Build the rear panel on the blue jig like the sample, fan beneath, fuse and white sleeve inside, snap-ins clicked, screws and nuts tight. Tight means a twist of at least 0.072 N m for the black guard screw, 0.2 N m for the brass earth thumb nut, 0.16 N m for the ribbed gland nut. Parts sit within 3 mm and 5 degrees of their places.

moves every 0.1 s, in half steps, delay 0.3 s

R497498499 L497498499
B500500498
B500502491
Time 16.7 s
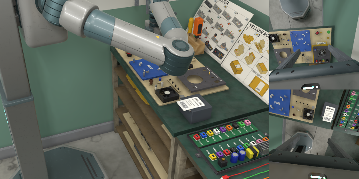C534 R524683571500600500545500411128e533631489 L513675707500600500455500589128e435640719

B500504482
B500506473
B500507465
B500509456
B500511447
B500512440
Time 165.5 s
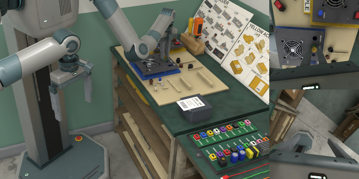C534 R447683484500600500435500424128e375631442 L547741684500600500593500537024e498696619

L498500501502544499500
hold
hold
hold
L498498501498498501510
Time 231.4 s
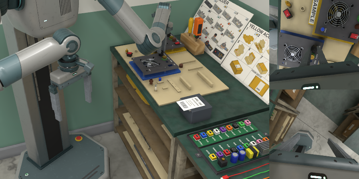C534 R447683484500600500435500424128e375631442 L542737695500600500572500569026e518681616

hold
L497498499
L497488499e510490493
L498480501e520478491
L498480501e538458484
Le550444481
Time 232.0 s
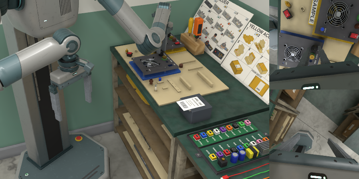C534 R447683484500600500435500424128e375631442 L542736695499600500573500569036e518681616

Le556432479
Le557428481
L500498500500500500500e556422486
Le557420491
Le553420496
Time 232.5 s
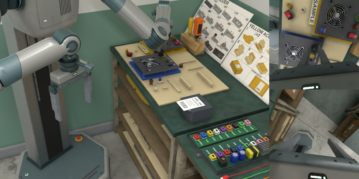C534 R447683484500600500435500424128e375631442 L542734695500600500573500569036e528670613

Le550418500
L496496498500500500492e546418500
L491486480e531432482
L484478455
L475484420
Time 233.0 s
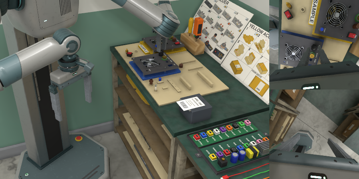C534 R447683484500600500435500424128e375631442 L542734695500600500573500569028e540652613

L469498393
L466512374e453488377
L463518370e447484374
L463520370e440480374
L462520371e434478380
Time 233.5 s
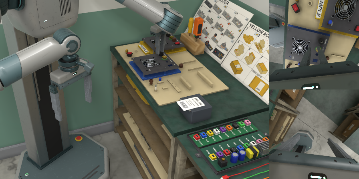C534 R447683484500600500435500424128e375631442 L538733679500600500573500569028e537646597

L462520371e426476383
L465520372e422472388
L465520379e422470398
L469518389e426468412
L472514408e445462433
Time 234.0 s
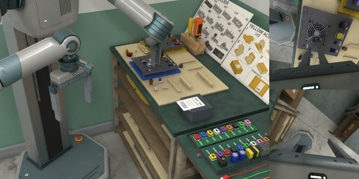C534 R447683483500600500435500424128e375631442 L530737650500600500573499569028e523642571

L478510428e459464450
L487508451
L493504471
L497502488
hold
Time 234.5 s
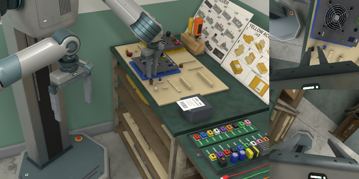C534 R447683483500600500435500424128e375631442 L524740631500600500573500569028e511635557

hold
L499500503
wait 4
L501500504
hold
hold
hold
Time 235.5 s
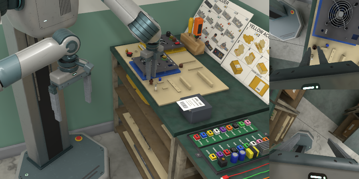C534 R447683483500600500435500424128e375631442 L524741629500600500573500569028e509635556

L501508502
L503516501
L503522501
L501522502
L499516503
hold
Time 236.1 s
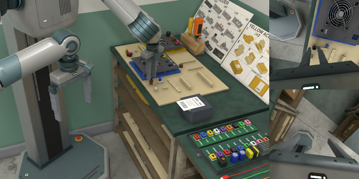C534 R447683483500600500435500424128e375631442 L525743629500600500573500569028e509636556

hold
hold
L498500501500500500472
hold
hold
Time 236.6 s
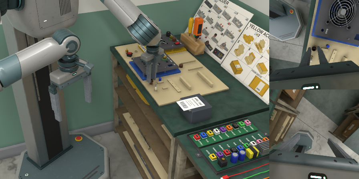C534 R447683483500600500435500424128e375631442 L525745629500600500573500569028e509638557

hold
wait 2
L499486503
L501470504
L509454518e522468504
L517448537e539468519
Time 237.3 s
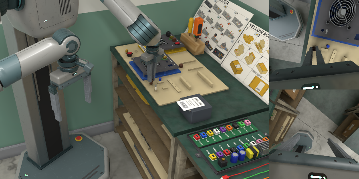C534 R447683483500600500435500424128e375631442 L525745629500600500573500569015e509638556

L534450569e566478547
L548460593e576496567
L559470612e585506587
L563478619e584510596
L561484620e578512602
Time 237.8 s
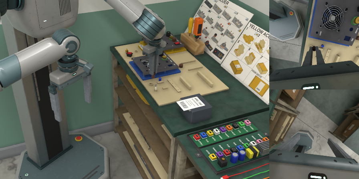C534 R447683483500600500435500424128e375631442 L530735638500600500573500569015e518633563

L560488618e569514603
L559490612e559514598
L552492602e549512590
L542500585e536514575
L532508565
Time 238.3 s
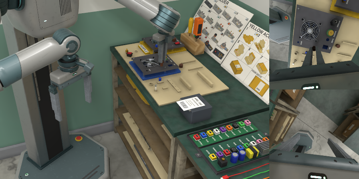C534 R447683483500600500435500424128e375631442 L543732663500600499573501569015e535635585

L521514539
L511514519
L502510506
hold
hold
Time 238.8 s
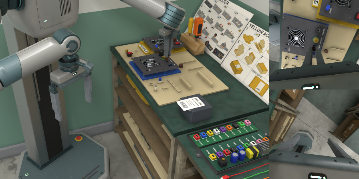C534 R447683484500600500435500424128e375631442 L550734676500600500573500569015e541639597

hold
hold
hold
L497498499
hold
hold
L497498499
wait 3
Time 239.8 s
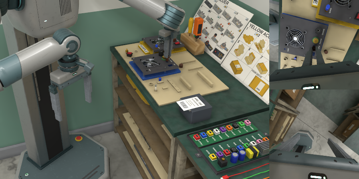C534 R447683484500600500435500424128e375631442 L550734676500600500573500569015e540639597

L498500501
L498502501
L498506501
L498510501
L498512501
L498512501
L498512501
L497512499
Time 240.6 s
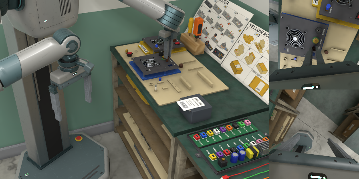C534 R447683484500600500435500424128e375631442 L550736676500600500573500569015e540640597

L497514499
L497514499
L498514501
L498510501
L498506501
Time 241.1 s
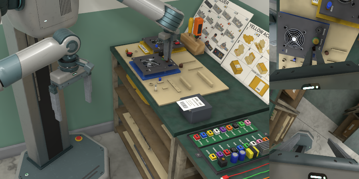C534 R447683484500600500435500424128e375631442 L550739676500600500573500569015e539642597

L498504501
hold
L498504501
hold
L498504501
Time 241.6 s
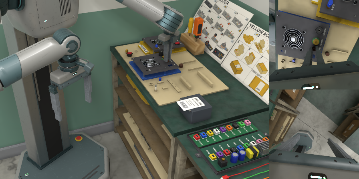C534 R447683484500600500435500424128e375631442 L550741676500600500573500569015e539644598

L498506501
L498500501
hold
hold
hold
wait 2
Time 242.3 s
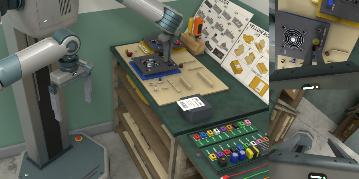C534 R447683483500600500435500424128e375631442 L550741676500600500573500569015e539644598

hold
L498506501
L498512501
L498518501
L500522500
L500524500
L500526500
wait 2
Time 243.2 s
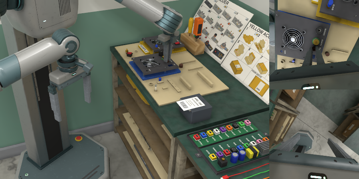C534 R447683483500600500435500424128e375631442 L550741676501600500573499569015e538645598

L498516501
L498506501
L498502501
L498500501500500500510
L498500501500500500509
L498496501
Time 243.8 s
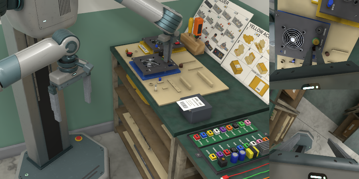C534 R447683483500600500435500424128e375631442 L550741676500600500573500569015e538645598

L497482499
L498468497
L492460477
L483462449e489464447
L469478410500500500497e469466415
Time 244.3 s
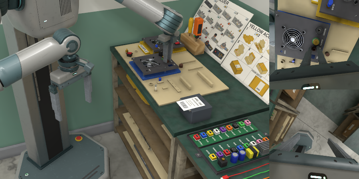C534 R447683484500600500435500424128e375631442 L550740676500600500573500569024e539643597

L460496383500500500497e449470392
L452510364e431476380
L450514358e420474378
L450514358
L451516359
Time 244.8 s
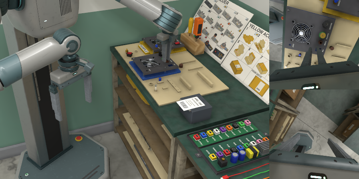C534 R447683484500600500435500424128e375631442 L545735660500600500573500569021e531637580

L454514367
L459514378e414468415
L465510401
L473508420
L481506447
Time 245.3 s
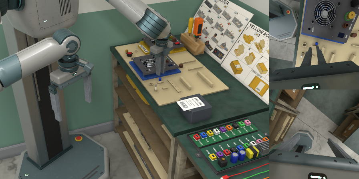C534 R447683483500600500435500424128e375631442 L535739630500600501573499569021e511632556

L488504467
L496502486
hold
hold
hold
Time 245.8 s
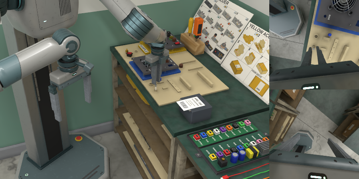C534 R447683483500600500435500424128e375631442 L530740615500600500573499569021e502628549

hold
hold
hold
L501500504
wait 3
L501508502
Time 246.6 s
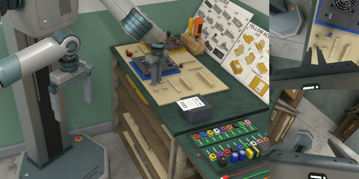C534 R447683483500600500435500424128e375631442 L530740615500600500573500569021e503628549

L501516502
L501522502
L501520502
hold
L499506503
hold
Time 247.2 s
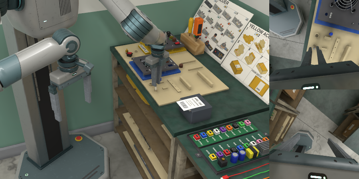C534 R447683483500600500435500424128e375631442 L530743615500600500573500569021e502630549

L499500503500500500486
hold
hold
hold
hold
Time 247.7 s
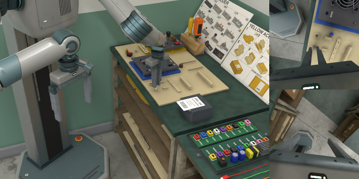C534 R447683483500600500435500424128e375631442 L530744615500600500573500569009e502631550

L499498503500500500497
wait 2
L499486503
L501472504e509476499
L507458524
L515452550
L528456592
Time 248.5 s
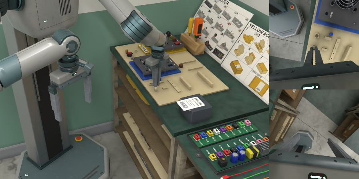C534 R447683483500600500435500424128e375631442 L530742615500600500573500569008e502630549

L539466623e595510576
L545474646
L548476651
L547476649
L546476647e590518620
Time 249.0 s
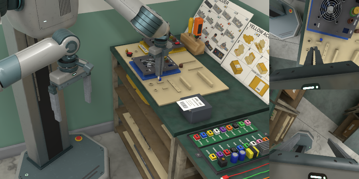C534 R447683483500600500435500424128e375631442 L537734634500600500573500569008e518629561

L543476640
L539480630
L532488609
L525496584
L515506550
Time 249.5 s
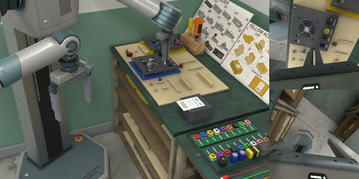C534 R447683483500600500435500424128e375631442 L547729664500600500573500568008e537634586

L507512524
hold
L499504503
L498500501
hold
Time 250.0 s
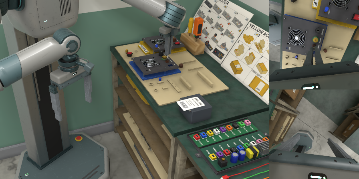C534 R447683484500600500435500424128e375631442 L550730676500600500573500568008e541637596

hold
hold
hold
L497498499
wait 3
L497500499
L497502499
L497506499
L498508501
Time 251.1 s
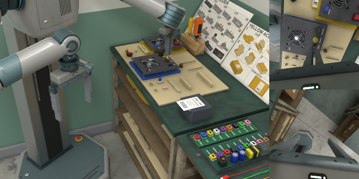C534 R447683484500600500435500424128e375631442 L550731676500600500573500569008e541637596

hold
hold
L498500501
L499498503
L499500503
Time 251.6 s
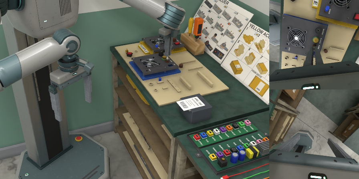C534 R447683483500600500435500424128e375631442 L550732676500600500573500568008e540638596

L499502503
L498502501
hold
hold
L498500501
L498498501
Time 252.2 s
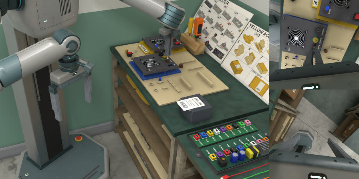C534 R447683483500600500435500424128e375631442 L550732676500600500573500569008e540638596

L500500500
L500502500
hold
L498502501
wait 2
L498500501
L497498502
L497500502
L497502502e502494503
Le502494503
hold
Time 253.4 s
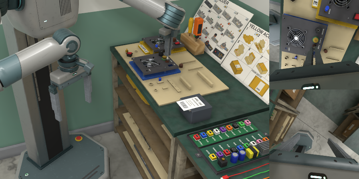C534 R447683483500600500435500424128e375631442 L550732676500600500573500568008e540638596

hold
hold
L500500500
L500498500
L500500500
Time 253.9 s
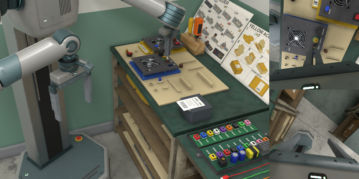C534 R447683483500600500435500424128e375631442 L550732676500600500573500569008e541637597

hold
L498502501
hold
hold
L499500503
L499498503
L499500503
L499502503
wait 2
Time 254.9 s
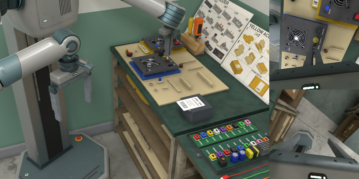C534 R447683483500600500435500424128e375631442 L550732676500600500573500569008e541637596

L500500500
L500498500
L502500499
L500502500
hold
hold
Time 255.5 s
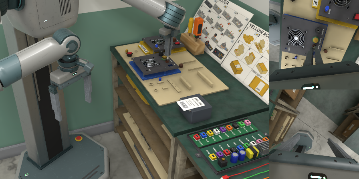C534 R447683484500600500435500424128e375631442 L550732676500600500573500569008e541637596

L497500502
L497498502
L495500503
L497502502
hold
hold
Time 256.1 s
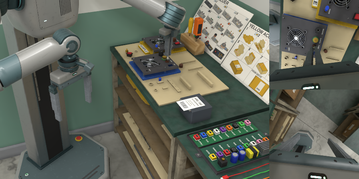C534 R447683484500600500435500424128e375631442 L550732676500600500573500568008e541637596

L497496502
L497490502
L498490501
hold
hold
hold
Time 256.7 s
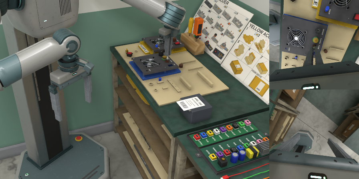C534 R447683484500600500435500424128e375631442 L550731676500600500573500569008e541637596

hold
L497500502
L496502501
L496504501
L498506501
L498506501
hold
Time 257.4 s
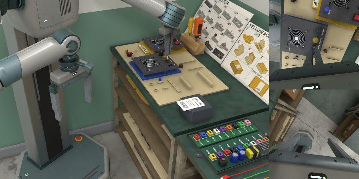C534 R447683484500600500435500424128e375631442 L550731676500600500573500569008e541637596

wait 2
L498500501
L498504501
L498508501
L498512501
L500512500
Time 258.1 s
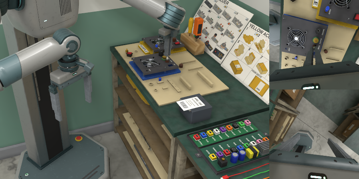C534 R447683484500600500435500424128e375631442 L550732676500600500573500569008e540638596

L500512500
L500512500
L497514499
L497514499
L497514499
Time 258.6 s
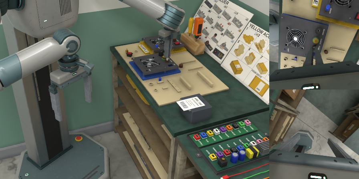C534 R447683484500600500435500424128e375631442 L550735676500600501573500569008e540640597

L498512501
L498512501
L498510501
L498508501
hold
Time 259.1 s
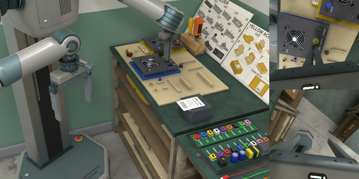C534 R447683484500600500435500424128e375631442 L550738676500600501573500569008e539642597

L498504501
hold
L498504501
L498498501
hold
